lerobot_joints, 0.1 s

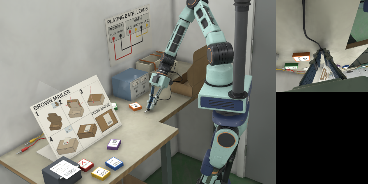R joints 60 53 38 128 24 15 -127, 412 5 31, 21 56 -80, -94 34 -1, 12. Torso joints 439. Base. Camera -263 1684 993, 37 -82 -43, -93 -37 -8
{"j1.pos": 59.8, "j2.pos": 53.3, "j3.pos": 37.8, "j4.pos": 128.0, "j5.pos": 24.5, "j6.pos": 15.2, "j7.pos": -127.2, "grip.pos": 9, "t1.pos": 438.7, "forward.pos": 0.0, "left.pos": 0.0, "turn_left.pos": 0.0}

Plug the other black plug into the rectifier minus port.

{"j1.pos": 61.5, "j2.pos": 50.4, "j3.pos": 39.3, "j4.pos": 130.7, "j5.pos": 27.0, "j6.pos": 12.5, "j7.pos": -124.7, "grip.pos": 0, "t1.pos": 438.7, "forward.pos": 0.2, "left.pos": -0.1, "turn_left.pos": 0.0}
